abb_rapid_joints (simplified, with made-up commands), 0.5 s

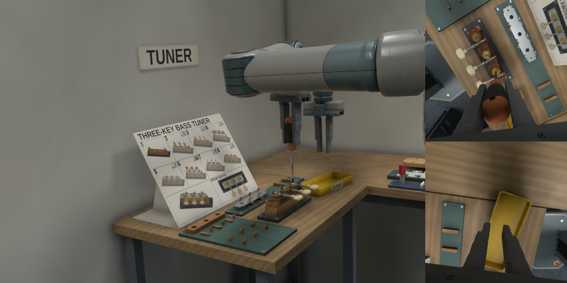R joints 79 73 -85 122 -96 87 -33, 472 -411 128, -1 0 -100, -99 15 1, 22. L joints 88 -5 -84 89 88 -96 155, 509 -167 205, 0 0 -100, 88 -48 0, 33. Torso joints 784. Base. Camera 67 1153 475, 47 -86 -19, -88 -46 -6
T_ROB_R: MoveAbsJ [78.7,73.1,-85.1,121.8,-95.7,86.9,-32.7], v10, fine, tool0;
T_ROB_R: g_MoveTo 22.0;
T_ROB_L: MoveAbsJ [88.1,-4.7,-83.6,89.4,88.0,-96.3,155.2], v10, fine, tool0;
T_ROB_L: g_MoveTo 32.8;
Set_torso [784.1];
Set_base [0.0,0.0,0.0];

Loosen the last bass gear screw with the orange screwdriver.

T_ROB_R: MoveAbsJ [80.0,73.1,-86.1,121.8,-95.3,86.8,-32.6], v20, fine, tool0;
T_ROB_L: MoveAbsJ [89.4,-4.8,-84.6,89.2,89.3,-95.6,83.2], v20, fine, tool0;
T_ROB_L: g_MoveTo 22.9;
Set_torso [781.0];
Set_base [0.1,-0.1,0.0];
